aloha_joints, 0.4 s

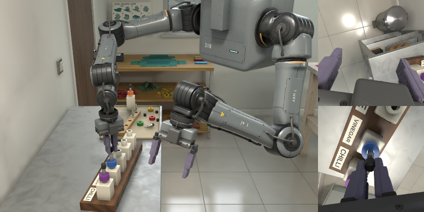R joints 82 25 -105 85 -71 -6 66, 498 -136 1042, -1 0 -100, -100 9 1, 16. L joints 13 18 -24 118 41 -110 19, 489 220 1142, 33 1 -94, 50 -85 17, 94. Torso joints 637. Camera 967 874 1640, -52 -77 -36, -82 57 -1
[0.232, 0.309, -0.421, 2.062, 0.714, -1.919, 0.334, 1.00, 1.424, 0.435, -1.835, 1.488, -1.235, -0.101, 1.146, 0.17, 0.637]

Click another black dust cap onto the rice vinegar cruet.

[0.231, 0.309, -0.421, 2.062, 0.714, -1.919, 0.333, 1.00, 1.393, 0.424, -1.847, 1.456, -1.206, -0.116, 1.126, 0.00, 0.637]
